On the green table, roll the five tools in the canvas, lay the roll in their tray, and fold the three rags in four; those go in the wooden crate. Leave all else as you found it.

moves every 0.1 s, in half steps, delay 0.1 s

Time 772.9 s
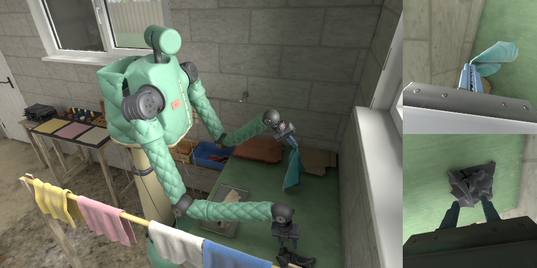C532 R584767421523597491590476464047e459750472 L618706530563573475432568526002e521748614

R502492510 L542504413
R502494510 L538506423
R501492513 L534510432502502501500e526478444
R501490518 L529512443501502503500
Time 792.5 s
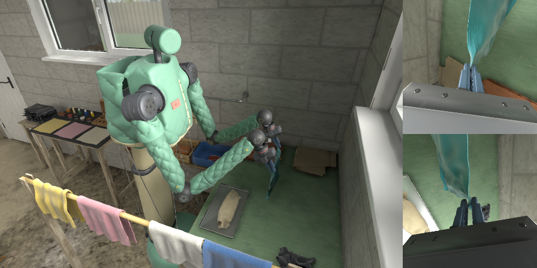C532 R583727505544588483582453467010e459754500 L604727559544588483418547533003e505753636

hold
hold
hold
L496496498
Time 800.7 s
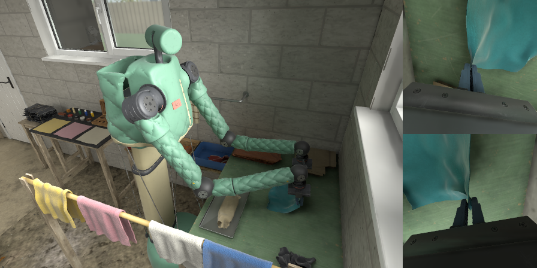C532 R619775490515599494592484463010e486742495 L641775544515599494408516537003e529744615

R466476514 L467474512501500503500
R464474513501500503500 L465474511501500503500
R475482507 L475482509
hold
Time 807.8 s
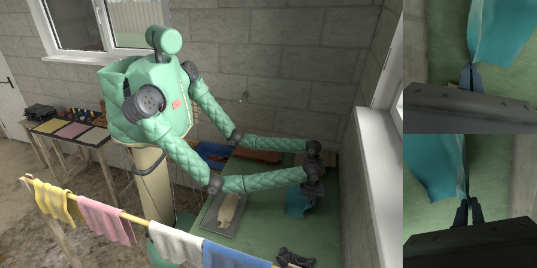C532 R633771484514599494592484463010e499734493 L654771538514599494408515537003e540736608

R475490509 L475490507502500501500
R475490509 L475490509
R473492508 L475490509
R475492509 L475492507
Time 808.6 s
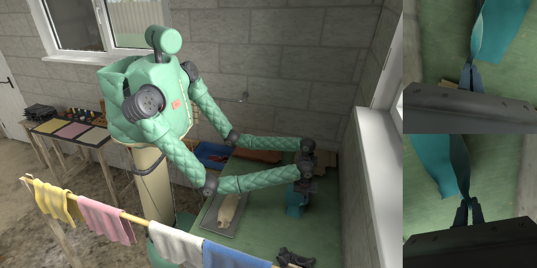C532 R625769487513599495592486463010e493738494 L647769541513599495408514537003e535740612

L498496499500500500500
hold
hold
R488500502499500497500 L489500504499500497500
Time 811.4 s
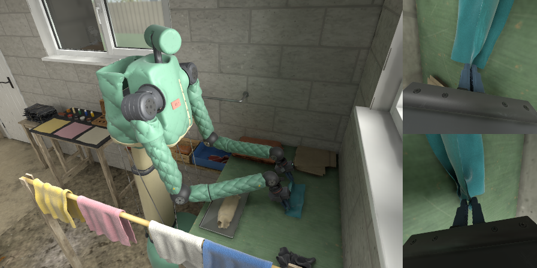C532 R607788494550584480578446469010e454755498 L629788550550584480422554531003e499755633

R493522501496500489500 L494522499496500489500
R495522502496500489500 L496522500496500489500
R496520500498500490500 L496520500497500492500
R498512499 L497512501498500495500
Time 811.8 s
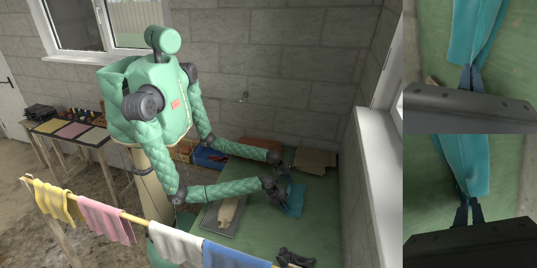C532 R606793494556580477574439470010e449757498 L628793550556580477426560530003e494756634

hold
hold
hold
R494498498499500497500 L496496500
L492496503499500497500
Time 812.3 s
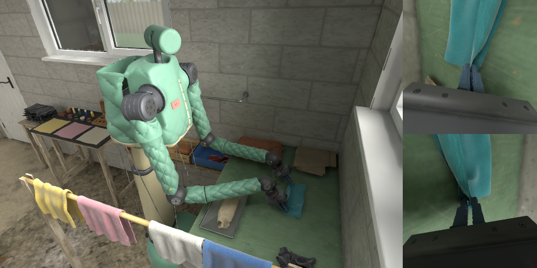C532 R606794494557579477573438470010e448757498 L629794550557579477427562529003e493756635

R492498499499500497500 L491498507
R492498499499500497500 L491498507500500496500
R492500499497500497500 L491498507500500496500
R494498498 L491498505
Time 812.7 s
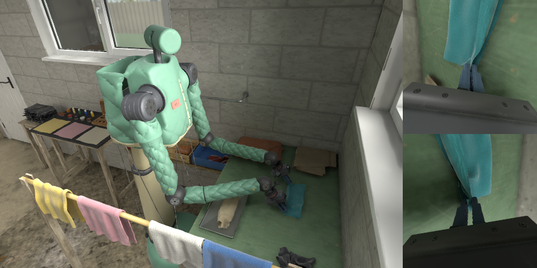C532 R605795494559577476572437471010e446757498 L627794552559577477428563529003e490757637

R496496498499500497500 L494498504499500497500
hold
hold
hold
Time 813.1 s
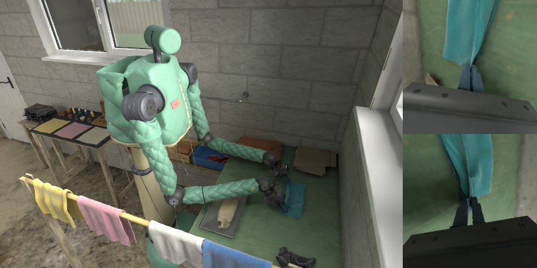C532 R604795494560576476571436472010e445758498 L626795552560577476429564529003e489757637

R497498497500500500514 L499496497500500500515
hold
L498496499
hold
R497496501
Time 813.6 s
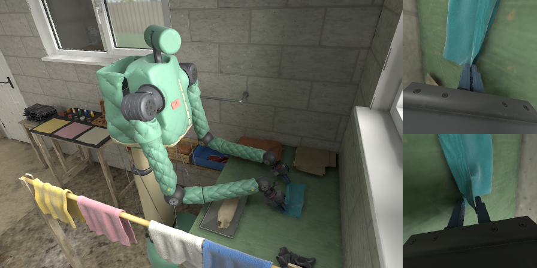C532 R604795494560577476571436472024e445758498 L627795552560577476429564529003e490757637

hold
hold
hold
hold
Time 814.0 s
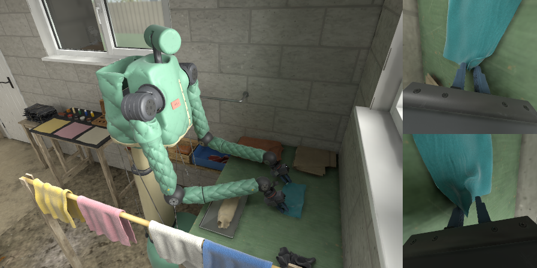C532 R604795494560577476571436472024e445758498 L627795552560577476429564529018e490757637

L496496498
L496496500
R494496499 L493496501
R490494502 L490494502
R485490504502500501500 L486490503
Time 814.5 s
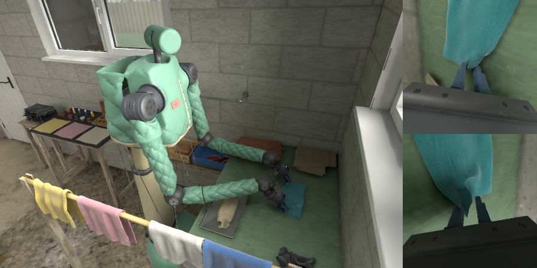C532 R604795494560577476571436472024e445758498 L626794553560577476429564529018e489757638

R482486505 L482486505501500503500
R480484507 L480482507e492502499
R478482506e493502510 L478480506e489502500
R482480505499500502500 L481480505
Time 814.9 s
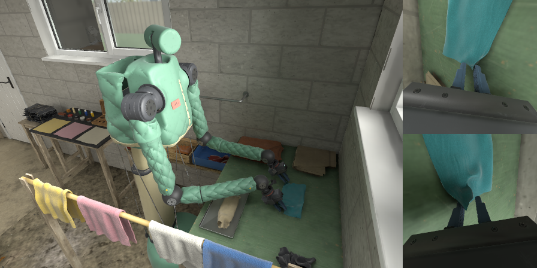C532 R601792496559577476571436471024e443758498 L623792554559577476428563529018e487757639

R486478503 L487476505
R487472499502500505500 L491474501499496506500
R487470490506500511500 L493468495500490515500
R487462479506500516500 L494460489499486522500
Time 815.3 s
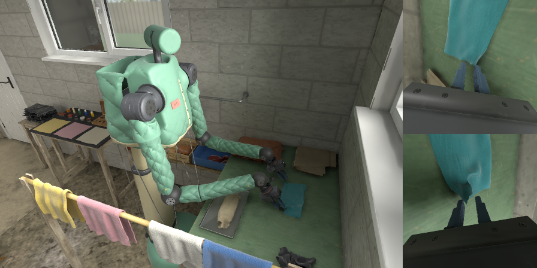C532 R598788496557579477573439471024e441758500 L620788555557579477426561527018e485757640

R482456471508500517500 L494456484499486522500
R480454465508500517500 L491456481499486522500
R477458462506500516500 L490456478499486522500
R478464460504500515500 L490464478498484519500
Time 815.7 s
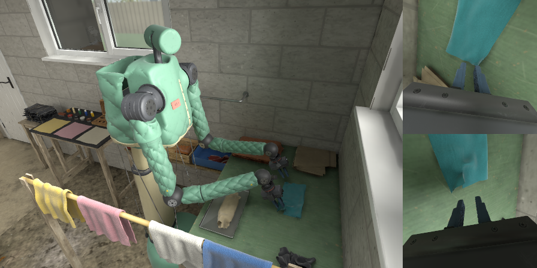C532 R594779489546587482581450468024e445757494 L619778551544588482414547518018e492757629

R481470459505500513500 L495470476499480517500e522498433
R485472454505500513500 L496476474499478517500
R487474449504500511500e526492476 L498476469497478516500
R491478446504500511500 L499480467497478516500
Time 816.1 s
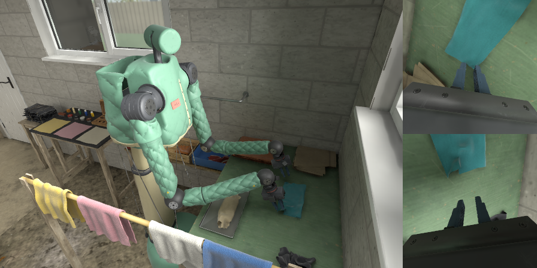C532 R591773480538591485585459466024e448756489 L618774546536593487407536504018e495757616

R492478442504502511500 L501478461497476516500
R495480437504500511500 L502482460499476517500
R495482435504500511500 L503484458498478514500
R496484429504500511500 L504488456498478514500
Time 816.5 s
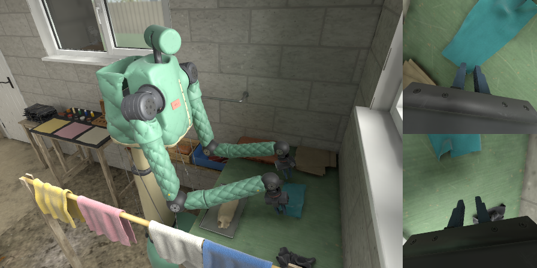C532 R590770467531594488587467465024e452754482 L619770537526596491404525488018e499755602

R498488429504500511500e533482464 L505490452497478516500
R500492445503500508500 L503492467499484513500
R498496480 L499494487
hold
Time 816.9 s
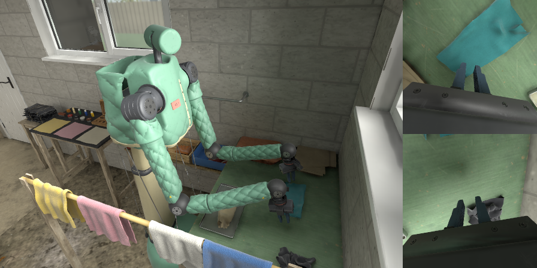C532 R590769456526596490589473464024e455752477 L620770530519598493404517477018e503752593

R498494506
hold
hold
L502500501
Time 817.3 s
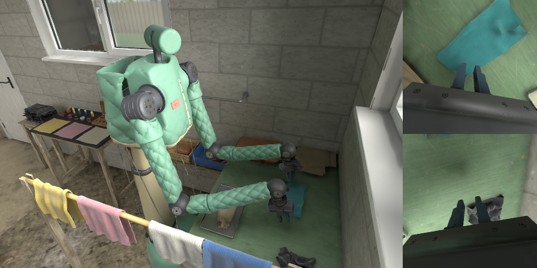C532 R590768456526596490589472464024e455752477 L620769530519598492404517477018e502752593

R502498501 L503500503
R501498503
hold
hold
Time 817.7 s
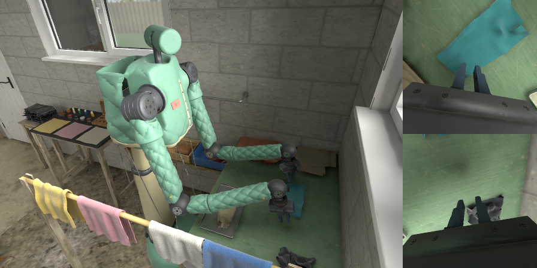C532 R590769456526596490589472464024e456752477 L620770530519598492404517477018e503752593

hold
R505504539500500504511 L500506520503510503518
R510512574502500510500 L502514536505522504500
R515518591503500512500 L504520547506528507500
R513518586504500511500e537498546 L502522546506526507500
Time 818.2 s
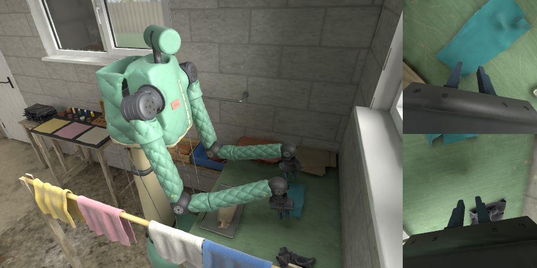C532 R592771465522597491590477464035e459752482 L621772535517598493402516487036e505752599

R509522580504500511500e534498547 L502522542506526507500
R506522572506500511500 L499522537507528505500
R504524563506500511500 L498520534508528506500e523494532
R502526557504500511500 L497522532508528506500
